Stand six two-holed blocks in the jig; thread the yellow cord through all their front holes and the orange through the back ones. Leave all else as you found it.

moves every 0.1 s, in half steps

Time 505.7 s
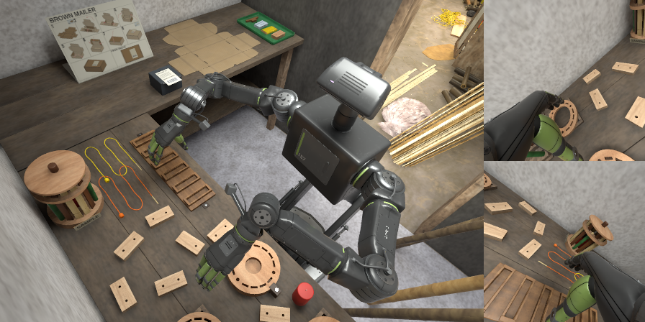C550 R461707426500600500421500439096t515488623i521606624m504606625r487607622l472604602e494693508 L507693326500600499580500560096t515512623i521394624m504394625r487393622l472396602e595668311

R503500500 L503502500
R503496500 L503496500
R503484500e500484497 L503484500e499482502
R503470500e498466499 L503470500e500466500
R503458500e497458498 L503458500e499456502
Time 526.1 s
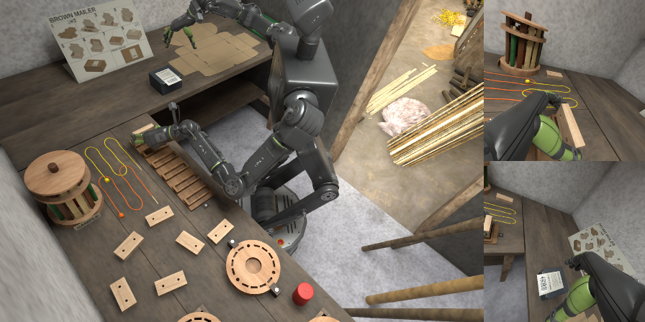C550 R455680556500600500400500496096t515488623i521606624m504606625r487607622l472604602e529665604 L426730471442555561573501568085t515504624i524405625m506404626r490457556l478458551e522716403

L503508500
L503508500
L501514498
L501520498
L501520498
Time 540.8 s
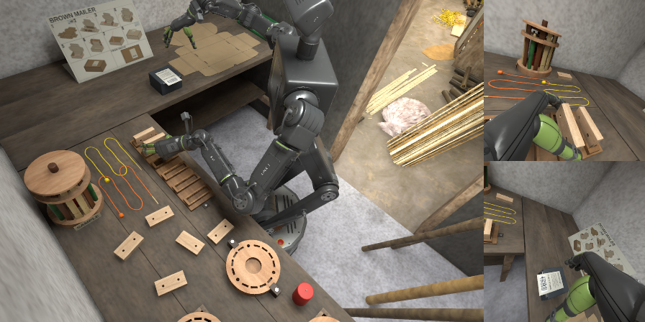C550 R455680556500600500400500496096t515488623i521606624m504606625r487607622l472604602e529665604 L439730460443555561574501568089t515505625i523399626m506404626r490457556l478458551e529713386

L498504493503498500500
L496506489504496501500
L498508493504498501500
L501508496
L502508497
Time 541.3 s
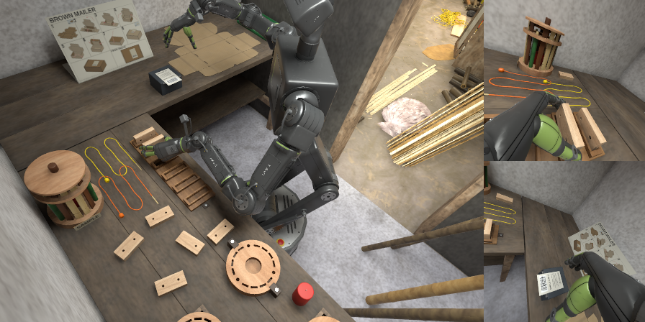C550 R455680556500600500400500496096t515488623i521606624m504606625r487607622l472604602e529665604 L438732458442553562573499569089t514505625i523399626m507404625r490457556l478458551e530713386

L501508498
L501510498
L501512498
L501518498
L501522498t502478503m499511500
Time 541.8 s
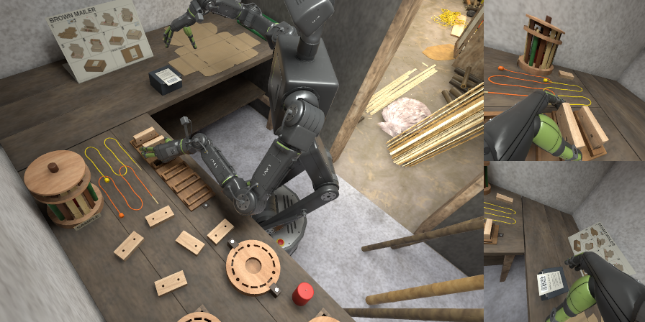C550 R455679556500600500400500496096t515488623i521606624m504606625r487607622l472604602e529665604 L438734459442553562573500569089t515505625i523399626m508403625r490457556l478458551e531714387

L502520497
hold
hold
hold
L500500497504498495500
L501490496506498492500e488488493
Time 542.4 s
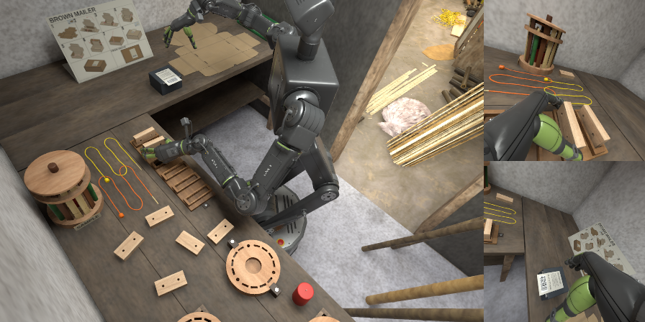C550 R455680556500600500400500496096t515488623i521606624m504606625r487607622l472604602e529666604 L438734458442553562572499569089t516506625i523400626m508403625r490457556l478458551e532715387

L501484496509498492500t500477502i500507501
L502482497508498493500
L504488498
hold
L503500500
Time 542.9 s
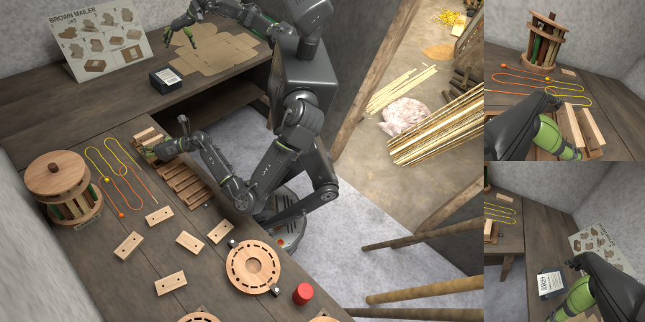C550 R455680556500600500400500496096t515488623i521606624m504606625r487607622l472604602e529665604 L438731458443553563571493570088t515505625i523401626m506403626r490457556l478458551e530713386

hold
hold
hold
L504500498503500502500
L504502498507498508500t500479502i501506501
L502502497509496512500
